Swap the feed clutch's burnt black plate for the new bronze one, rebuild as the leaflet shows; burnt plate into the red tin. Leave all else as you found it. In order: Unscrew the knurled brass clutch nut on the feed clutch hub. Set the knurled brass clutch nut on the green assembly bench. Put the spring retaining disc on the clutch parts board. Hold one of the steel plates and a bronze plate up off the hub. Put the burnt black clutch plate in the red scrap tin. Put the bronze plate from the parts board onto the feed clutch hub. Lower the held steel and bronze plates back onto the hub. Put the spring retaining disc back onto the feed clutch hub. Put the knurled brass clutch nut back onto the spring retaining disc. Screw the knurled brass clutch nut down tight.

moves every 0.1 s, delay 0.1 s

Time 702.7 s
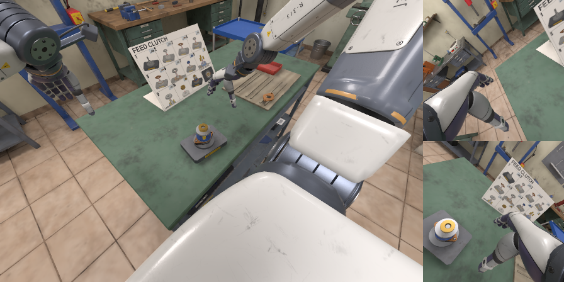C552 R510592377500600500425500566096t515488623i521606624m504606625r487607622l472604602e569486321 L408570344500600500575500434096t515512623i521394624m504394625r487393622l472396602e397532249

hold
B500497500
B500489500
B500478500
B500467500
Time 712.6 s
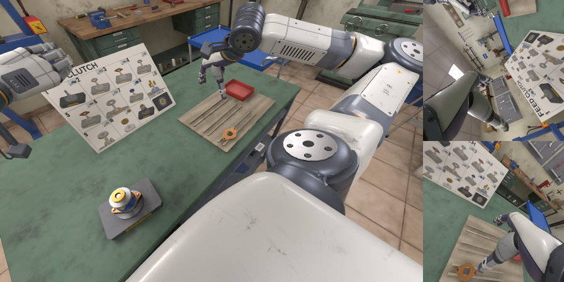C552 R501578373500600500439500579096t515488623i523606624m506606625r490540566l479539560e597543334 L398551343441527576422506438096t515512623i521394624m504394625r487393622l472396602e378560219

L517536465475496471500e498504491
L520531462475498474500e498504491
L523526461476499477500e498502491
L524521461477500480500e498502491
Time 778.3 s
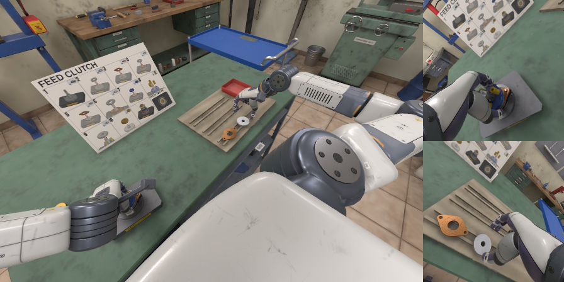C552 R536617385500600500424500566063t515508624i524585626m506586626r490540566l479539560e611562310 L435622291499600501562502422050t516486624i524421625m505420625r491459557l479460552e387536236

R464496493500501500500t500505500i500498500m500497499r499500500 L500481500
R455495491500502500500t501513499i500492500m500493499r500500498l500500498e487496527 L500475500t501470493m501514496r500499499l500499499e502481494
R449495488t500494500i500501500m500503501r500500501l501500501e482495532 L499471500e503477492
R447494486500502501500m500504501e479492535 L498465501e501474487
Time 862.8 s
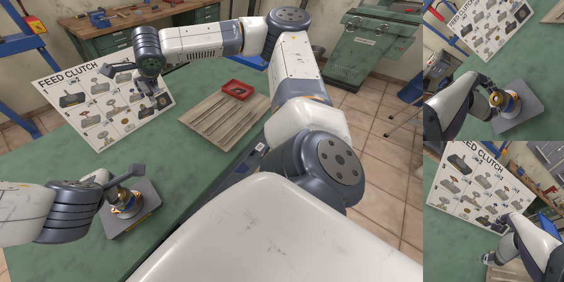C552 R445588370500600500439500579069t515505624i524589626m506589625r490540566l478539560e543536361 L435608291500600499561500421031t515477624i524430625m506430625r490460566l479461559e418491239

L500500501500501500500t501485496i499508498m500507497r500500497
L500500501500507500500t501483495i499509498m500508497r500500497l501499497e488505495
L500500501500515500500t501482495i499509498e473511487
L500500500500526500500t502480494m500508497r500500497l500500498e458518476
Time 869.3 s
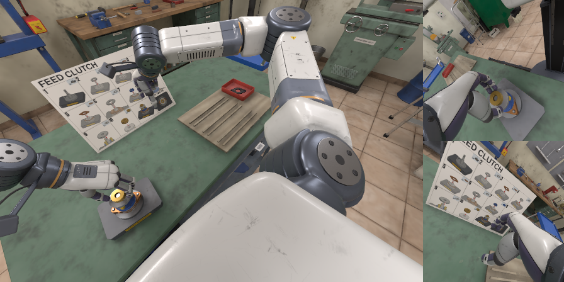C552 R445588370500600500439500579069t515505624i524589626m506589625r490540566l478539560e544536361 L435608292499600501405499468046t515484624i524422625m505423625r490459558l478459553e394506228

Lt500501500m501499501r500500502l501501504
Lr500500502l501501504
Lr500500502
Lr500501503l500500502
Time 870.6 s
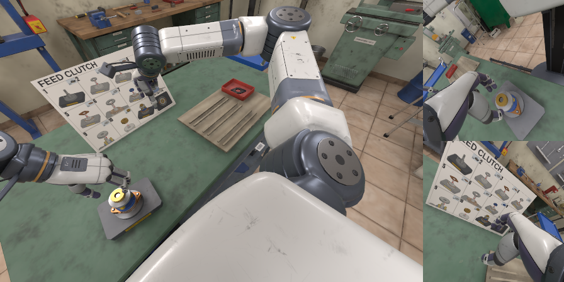C552 R445587370500600500439500579069t515505624i524589626m506589625r490540566l478539560e544536361 L434598291499600501406499466052t515487624i524420625m506420626r490460566l479461559e395503224

L474467490500476500500t500509500i500491500m500491500e492491454
L468477488500470499500e492495452
L464487487500466499500e495497454
L464494487500465500500e499497460
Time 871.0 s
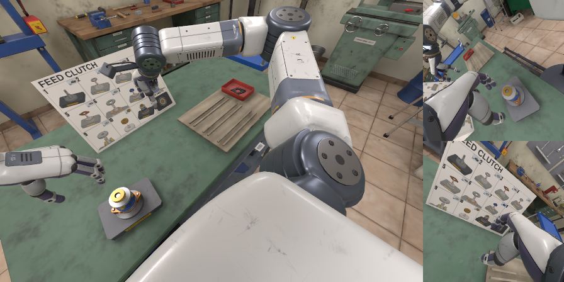C552 R445588370500600500439500579069t515505624i524589626m506589625r490540566l478539560e544536361 L423586287499600500424500435068t515495624i524412625m506412626r490460566l479461559e392498206

L464498487500465500500m500499500e504494466
L465499488500465500500e508489473
L468500489500469500500e505495476
L472500490500473500500e500503478
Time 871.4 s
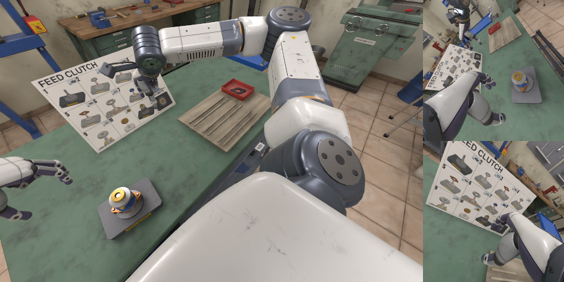C552 R445588370500600500439500579069t515505624i524589626m506589625r490540566l478539560e544536361 L408585282500600500464500407070t515496624i524411625m506411626r490460566l479461559e393496191

L478500493500481499500e497506483
L485498496500488499500e498504490
L492499499e499501497
L498500500499498500500
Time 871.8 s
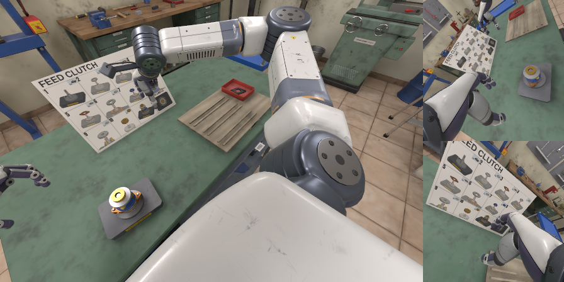C552 R445588370500600500439500579069t515505624i524589626m506589625r490540566l478539560e544536361 L401585280501600500487501401070t515496624i524411625m506411626r490460566l479461559e392498184

hold
hold
hold
hold
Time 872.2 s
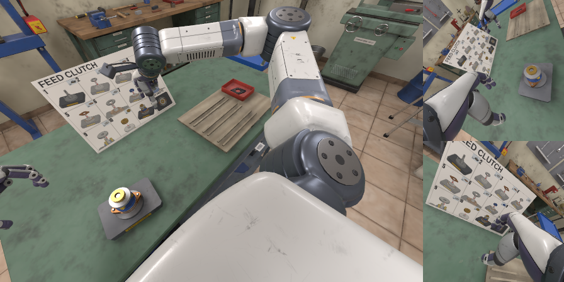C552 R445588370500600500439500579069t515505624i524589626m506589625r490540566l478539560e543536361 L400585280501600500488500401070t515496624i524411625m506411626r490460566l479461559e392498184

hold
hold
hold
hold
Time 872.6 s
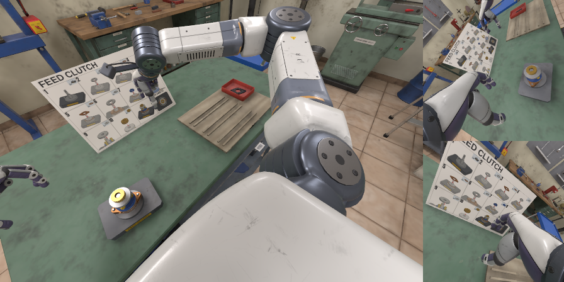C552 R445588370500600500439500579069t515505625i524589626m506589625r490540566l478539560e543536361 L400585280501600500488500401070t515496624i524411625m506411626r490460566l479461559e392498184

hold
hold
hold
hold
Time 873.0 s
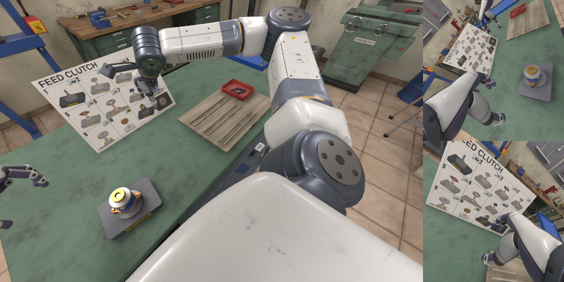C552 R445588370500600500439500579069t515505624i524589626m506589625r490540566l478539560e544536361 L400585280501600500488500401070t515496624i524411625m506411626r490460566l479461559e393498184

done
